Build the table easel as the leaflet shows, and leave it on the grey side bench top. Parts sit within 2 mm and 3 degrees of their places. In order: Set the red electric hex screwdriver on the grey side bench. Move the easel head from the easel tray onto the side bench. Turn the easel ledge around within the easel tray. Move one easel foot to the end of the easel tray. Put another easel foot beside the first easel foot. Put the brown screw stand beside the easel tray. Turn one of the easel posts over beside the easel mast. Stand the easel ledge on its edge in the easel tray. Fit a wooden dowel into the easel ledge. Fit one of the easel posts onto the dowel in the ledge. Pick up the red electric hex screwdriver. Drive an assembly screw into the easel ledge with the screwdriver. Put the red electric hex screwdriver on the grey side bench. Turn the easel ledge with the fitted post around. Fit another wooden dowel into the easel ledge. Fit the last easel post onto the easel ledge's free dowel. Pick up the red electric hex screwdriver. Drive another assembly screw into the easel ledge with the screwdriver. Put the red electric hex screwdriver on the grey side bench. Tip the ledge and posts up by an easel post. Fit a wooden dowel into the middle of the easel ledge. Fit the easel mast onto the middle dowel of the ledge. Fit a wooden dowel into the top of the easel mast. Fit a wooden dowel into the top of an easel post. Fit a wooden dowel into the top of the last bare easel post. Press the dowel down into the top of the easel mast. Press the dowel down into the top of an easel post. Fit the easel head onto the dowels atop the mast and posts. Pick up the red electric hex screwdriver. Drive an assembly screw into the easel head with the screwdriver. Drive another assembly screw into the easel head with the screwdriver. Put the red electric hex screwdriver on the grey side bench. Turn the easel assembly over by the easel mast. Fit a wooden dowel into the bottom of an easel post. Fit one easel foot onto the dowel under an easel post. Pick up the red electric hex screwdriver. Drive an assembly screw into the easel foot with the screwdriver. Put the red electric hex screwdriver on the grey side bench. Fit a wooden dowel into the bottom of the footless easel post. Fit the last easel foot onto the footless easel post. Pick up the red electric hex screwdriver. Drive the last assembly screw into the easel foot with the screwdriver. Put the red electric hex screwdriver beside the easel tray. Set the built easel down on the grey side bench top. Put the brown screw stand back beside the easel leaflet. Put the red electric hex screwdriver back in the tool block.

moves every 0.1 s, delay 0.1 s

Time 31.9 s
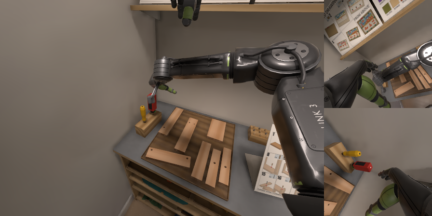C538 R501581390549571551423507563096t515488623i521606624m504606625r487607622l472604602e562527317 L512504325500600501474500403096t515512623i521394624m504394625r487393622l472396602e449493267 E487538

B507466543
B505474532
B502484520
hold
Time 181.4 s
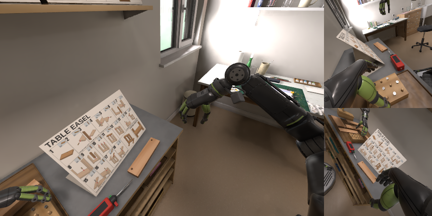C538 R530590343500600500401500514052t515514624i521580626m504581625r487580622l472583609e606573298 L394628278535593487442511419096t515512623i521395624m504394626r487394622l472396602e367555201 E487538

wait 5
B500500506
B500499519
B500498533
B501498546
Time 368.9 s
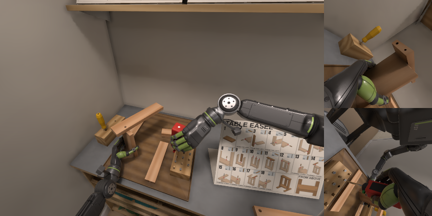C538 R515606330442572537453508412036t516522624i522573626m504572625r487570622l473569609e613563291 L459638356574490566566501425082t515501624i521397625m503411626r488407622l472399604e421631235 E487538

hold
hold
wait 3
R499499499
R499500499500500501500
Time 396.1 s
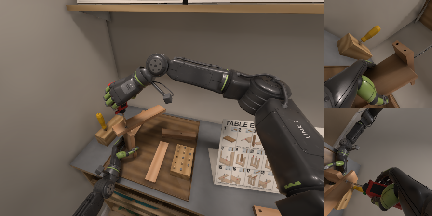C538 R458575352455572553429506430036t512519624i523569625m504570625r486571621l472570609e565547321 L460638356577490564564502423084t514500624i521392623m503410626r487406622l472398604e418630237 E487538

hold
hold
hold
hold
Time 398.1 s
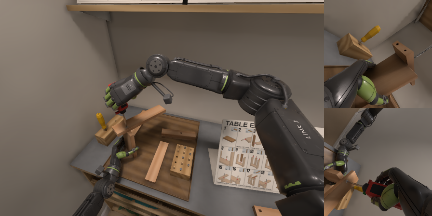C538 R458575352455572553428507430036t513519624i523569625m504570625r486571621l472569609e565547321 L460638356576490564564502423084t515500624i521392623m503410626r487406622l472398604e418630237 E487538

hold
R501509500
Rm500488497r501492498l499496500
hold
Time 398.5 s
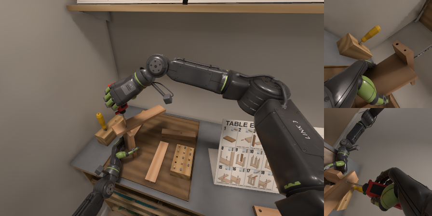C538 R458575352455572552429506430036t512518624i523568625m504570624r486571621l472570609e565548321 L460638356577490563564502423084t515500624i521392623m503410626r487406622l472398604e417630237 E487538

hold
Lt503447491m501513498l500505503
hold
R500509500
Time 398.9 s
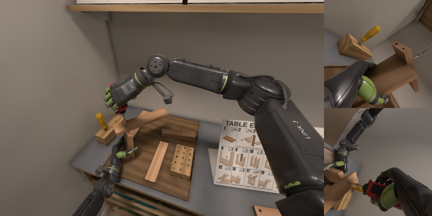C538 R458575352455572553428506431036t514518624i522568625m504570625r487570621l471569609e565547321 L460638356576490564564502423082t516498624i521392623m502410627r487406622l471397603e418630237 E487538

Lt502447491l500507504
hold
hold
R500505501 Ll500509504
R500502501i498472489l501497500
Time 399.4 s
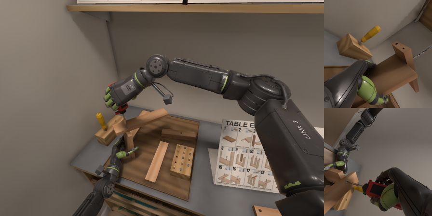C538 R458575352456573553428506431036t514518624i522568625m504570625r487570621l471569609e564547321 L460638356576490564564503423082t516498624i521392623m502410627r487406622l472397603e418630237 E487538

hold
Lt500446491l500510505
R502504499499500499500t514562462i493470488r501492498l501498499
R502504500499498499500
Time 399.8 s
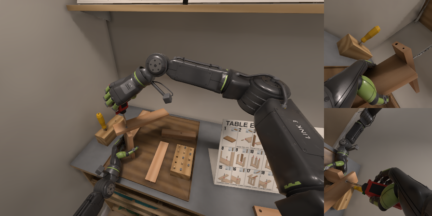C538 R458575352455573552429506430036t518518624i527568625m505570625r487570621l472568609e564547321 L460638356576490564565503424082t516499624i521393624m502410627r487406622l472398604e419630236 E487538

R501504500499497500500
R501504500499497500500i494470487l501497500 Lm502513497l499508504
hold
R500505499499500500500
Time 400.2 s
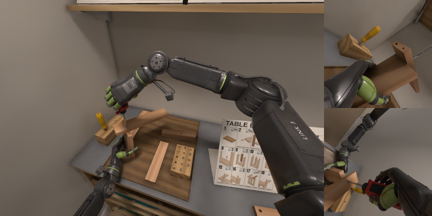C538 R458575352452573549433506426035t519519624i525569625m504570625r488569621l473568609e564549321 L460638356576490564565503424082t516498624i521393624m503410627r487406622l472398604e419630236 E487538

hold
Rt510561463i495469487l502497499
hold
R500503499499501500500t511557468i497472489m500489497
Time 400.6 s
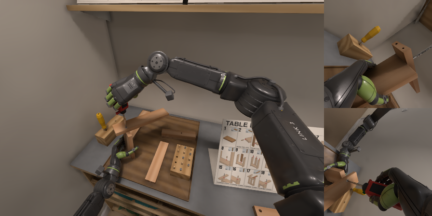C538 R458575352452573548434506425036t517519624i518569625m504570625r487569621l473568608e563549321 L460638356576490564565502424082t516498624i521392624m503410627r488406622l472398604e419630236 E487538

R500499499499498500500t512554472i501477492m501491498r501494499l502498500
R500497499499495500500t510550476i502478493l501499500 Lt499446491
R500495499499493500500t507547478m501491498r500495499
R501493499499493501500t505545480l500499500
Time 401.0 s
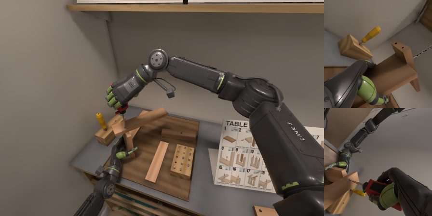C538 R458574353449573545441508420035t522522624i519572625m504571626r488569621l474567608e562550321 L459638356575489565565502424082t516498624i521392623m503410626r488406622l472398604e419631235 E487538

R500489498499495501500t504543481
R500485497499497502500t502542482
R500483496t500540483r501494498
R501487499499500501500t495537484i502472491m501489496r501496499l498500500
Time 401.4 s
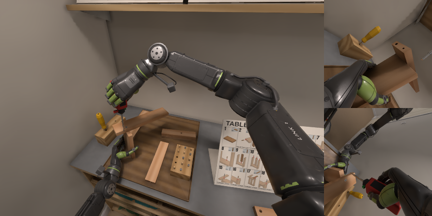C538 R458570352445573541446506416032t529526623i518576626m503572627r487566620l474566609e560550321 L460638356575490566566502425082t516498624i521392623m503410626r488406622l472398604e420631235 E487538

R500490500t492536485i502471492
R500494499
R500496498t491536485l500501501
R500497498t491537485i501472492l500502501
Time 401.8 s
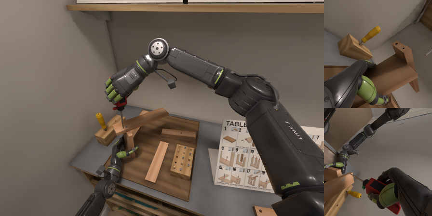C538 R458568352445573541446506416033t526525623i518575626m504571626r488567621l473567609e559549321 L460638356575490566566502425082t516498624i521392623m503410626r488406622l472398604e421631235 E487538

Rt490537484l500501500 Lt498446491
hold
Rt491538484i502474492
hold
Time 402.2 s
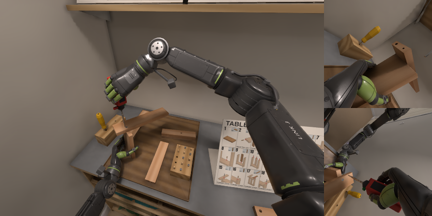C538 R458568352445573541446506416035t521523624i519574626m504572627r488569621l473568609e559549321 L460638356575490566566502425082t515498624i521392623m503410626r488406622l472398604e421631235 E487538

hold
Rt494539484i500475493m501488496r501494498l500498500
hold
R501498499
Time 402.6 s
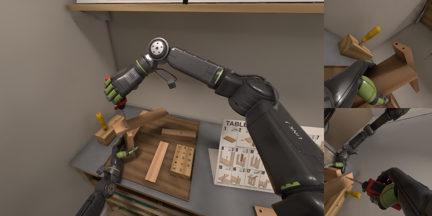C538 R458568352445573541446506416036t517522624i521573625m504572627r488571621l472569609e559549321 L460638356575490566566502425082t515498624i521392623m503410626r488406622l472398604e421631235 E487538

Ri499477493r500494499l501497500e499495500
Rt496540483i499478494
hold
R501498498
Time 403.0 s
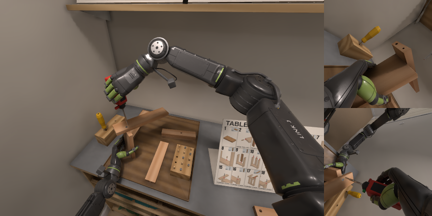C538 R458568353445573541446506416036t516522624i520573625m504572627r488571622l473569609e559547321 L460637356575490566566502425082t515498624i521392623m503410626r488406622l472398604e421631235 E487538

R500492498500505500500
R499484497500512500500
R499478497500516500500
R500478497500518500500
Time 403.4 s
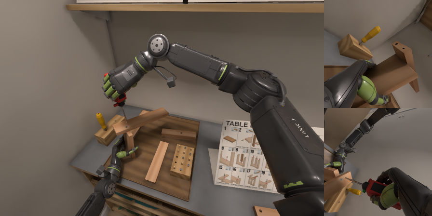C538 R458563352452573548434506425036t516522624i520573625m504572627r488571622l473569609e562543320 L460637356575490566566502425082t515498624i521392623m503410626r488406622l473398604e421631235 E487538

R501479498499519501500 Lt498446491m502514497l498508504
R502481500498519503500
R503484502497518504500e507481494
R505487503496517504500t496540484e508482493
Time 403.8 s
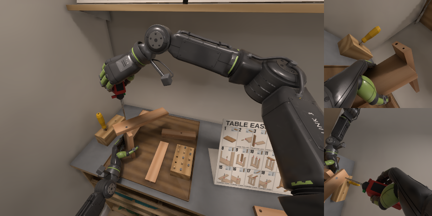C538 R459556354465574558415501447036t516522624i520573625m504572627r488571622l473569609e565534317 L460638356575490566566502425082t515498624i521392624m503410626r488406622l472398604e421631235 E487538

R507490504495517505500
R508494506494516507500
R509497507493515508500
R511501509492515509500
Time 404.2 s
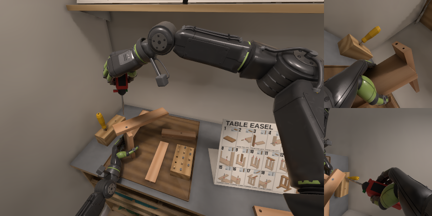C538 R463554357473577558405489470036t516521624i520572625m504572627r487571622l473569609e569530315 L460638356575490566566502425082t515498624i521392624m503410626r488406622l472398604e421631235 E487538

R512503510492514510500
R513505510492513510500
R513506509492513510500e514502496
R513506509492513510500e513501496
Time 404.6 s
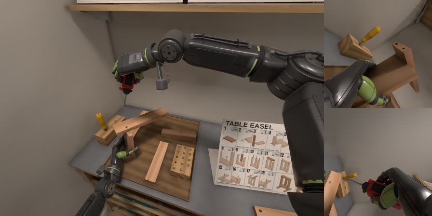C538 R468556361473580554404472493036t515521624i520572625m504572627r487571622l473570609e576531313 L460637356575490566566502425082t515498624i521392624m503410626r488406622l472398604e421631235 E487538

R513505510492513510500e511502497
R513505510491513510500e510502497
R513505510491513510500e510506498
R512505509492513510500e509508499
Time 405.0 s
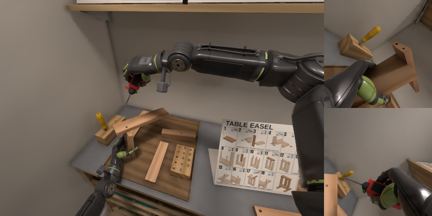C538 R474560366470582549411458516036t515521624i520572625m504572627r487571622l472570609e581533312 L460638356575490566566502425082t515498624i521392624m503410626r488406622l472398604e421631235 E487538

R513505510492514510500e509509499
R513506510491513510500e508512500
R513506510491513510500e508513500
R512506510492513510500
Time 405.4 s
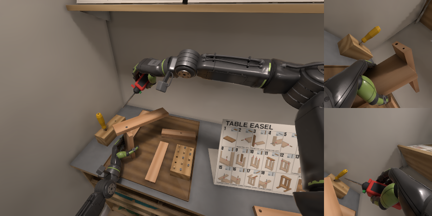C538 R480563371467583544424449539036t515521624i520572625m504572627r487571622l472570609e585537312 L460638356575490566566502425082t515498624i521392624m503410626r488406622l472398604e421631235 E487538

R512505510492514510500
R512505509491514510500
R513506509491513510500
R513506509492513510500
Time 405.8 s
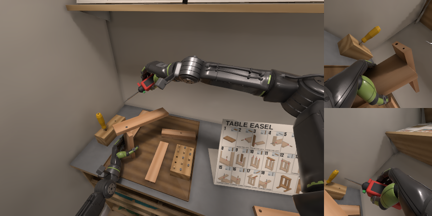C538 R485566376462584540442445561036t515521624i520572625m504572626r487571622l472570609e588545312 L460638356575491566566502425082t515498624i521392624m503410626r488406622l472398604e421631235 E487538

R513506510492513510500
R512505510492513510500
R512505510492513510500t496541483i501480494m501488495
R512506510491514510500
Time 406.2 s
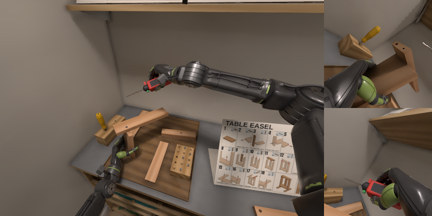C538 R491569381457582537465446577036t514521624i520572625m504572626r487571622l472570610e590551311 L460638356575491566566502425082t515498624i521392624m503410626r488406622l472398604e420631235 E487538

R513506510491514510500 Lt499446491i499525505l497508504
R513506509492513510500e501508500
R513506509492513510500t499541483i499482495l501497499e500504500
R512505510492513510500e499506501
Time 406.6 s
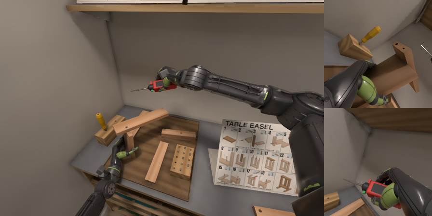C538 R496573386451580536490454588036t513520624i521571625m505572626r488572622l473571609e591555311 L460638356575491566566502425083t515499624i521392623m503410626r488406622l472398604e420631235 E487538

R512506510491513509500e498508502
R512505509491513509500e498506501
R512506509492513510500e498506501
R513506509492514510500t500542483l501497500
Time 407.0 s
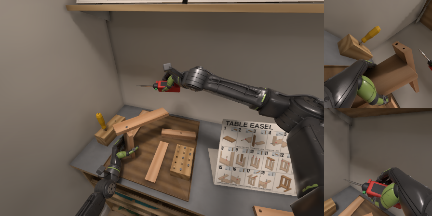C538 R502576391446577536515467593036t513520624i521571625m505572626r488572622l473571609e590558311 L460637356575491566566502425083t515499624i521392623m503410626r488406622l472398604e421631235 E487538

R513509509492514510500
R512511509492513510500
R512515509491513509500t501542483r500494498
R512519509491513509500
